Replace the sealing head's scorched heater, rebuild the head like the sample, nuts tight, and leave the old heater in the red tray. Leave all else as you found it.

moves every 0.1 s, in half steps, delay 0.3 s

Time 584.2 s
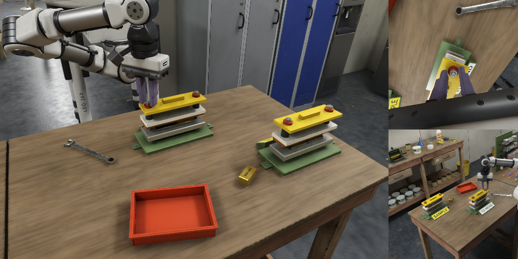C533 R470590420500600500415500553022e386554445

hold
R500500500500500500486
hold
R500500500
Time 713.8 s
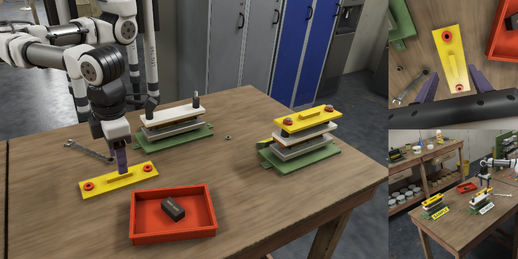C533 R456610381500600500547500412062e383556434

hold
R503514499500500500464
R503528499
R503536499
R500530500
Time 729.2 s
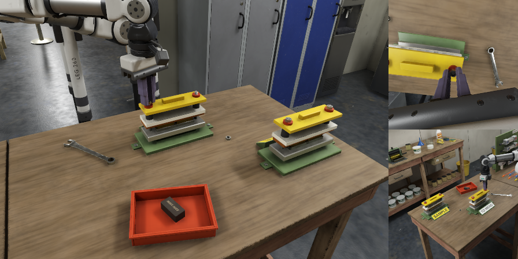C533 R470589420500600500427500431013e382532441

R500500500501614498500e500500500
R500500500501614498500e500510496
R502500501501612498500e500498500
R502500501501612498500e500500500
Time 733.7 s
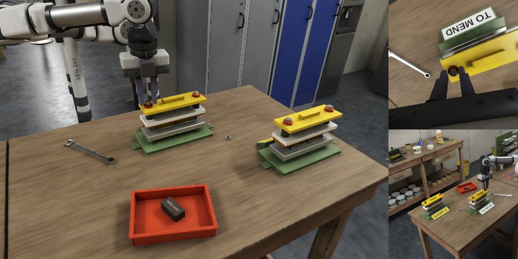C533 R470589420500600500591500541023e382545436

hold
R500500500500500500486
hold
hold
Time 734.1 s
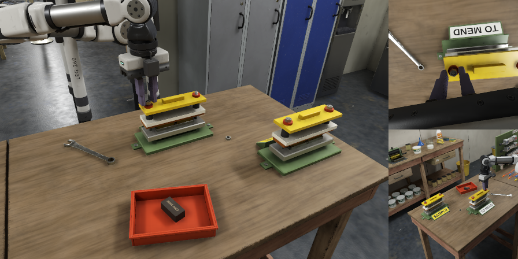C533 R470589420500600500581500558023e382545436

hold
hold
hold
R500500500500508500500
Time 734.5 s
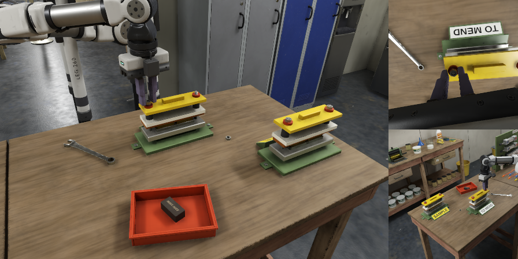C533 R470589420500600500581500558014e382545436

R500500500500546500500
R500500500500586500500
R500500500500606500500
R500500500500610500500
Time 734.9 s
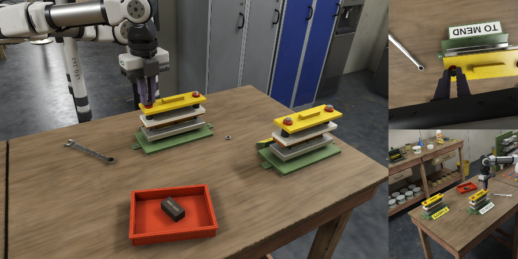C533 R470589420500600500584500554013e382545436

R500500500500612500500
R500500500498612499500
R500500500498612499500e500472512
R500500500499612497500e499488506
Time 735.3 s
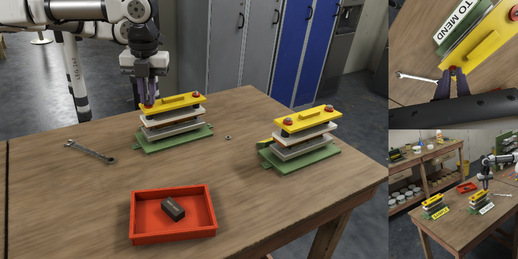C533 R470589420500600500598500482013e382538438

R500500500501612498500e498504499
R500500500500612500500e498502499
R500500500500612500500e501494503
R500500500498612499500e499498502
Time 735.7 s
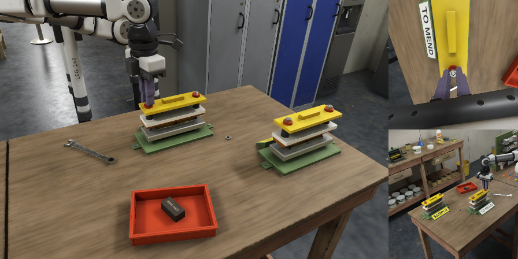C533 R470589420500600500555500416013e382532441

R500500500498610499500e500500500
R500500500498610499500e499508497
R500500500498612499500
R500500500499612497500e497504501
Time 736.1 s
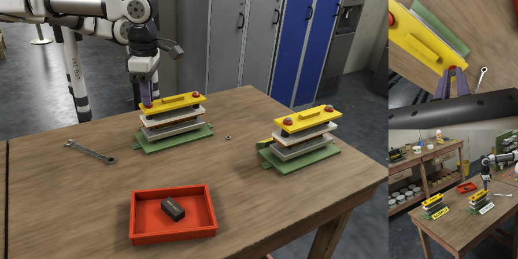C533 R470590420500600500477500403013e382532441

R500500500501612498500e497500501
R500500500501612498500e499512495
R500500500500612500500e500498500
R500500500500612500500e500500500
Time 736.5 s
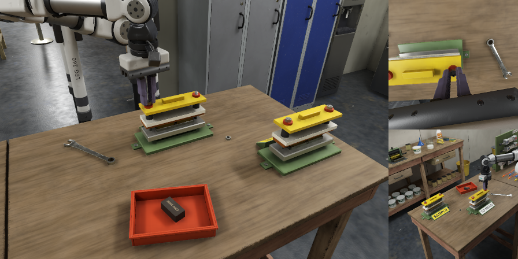C533 R470590420500600500414500448013e382532441

R500500500498612499500e499498502
R500500500498612499500e501494503
R500500500500612500500e500498500
R500500500501612498500e500490504
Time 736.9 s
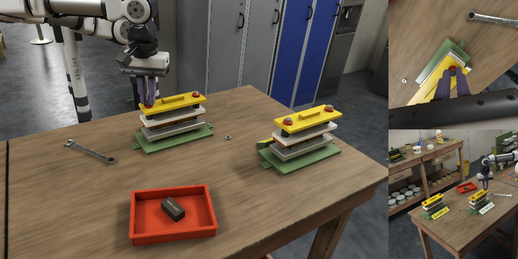C533 R470590420500600500403500526013e382532441

R502500501499612497500
R502500501498604499500
R500500500500566500500
R500500500500526500500
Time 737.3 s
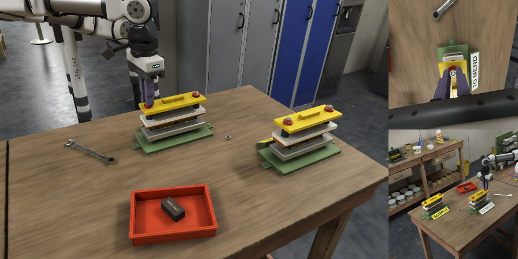C533 R470590420500600500452500588013e382531441

hold
hold
R502500501500500500510
R502500501500500500509
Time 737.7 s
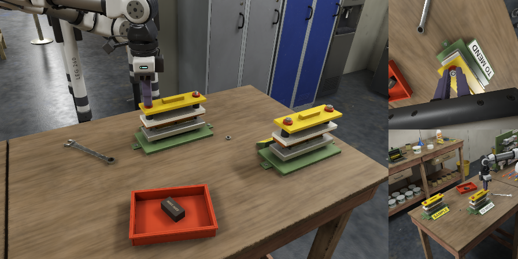C533 R470590420500600500490500600013e383525444

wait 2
R500500500
hold
R498500499500492500500
R500500500500456500500e495526490
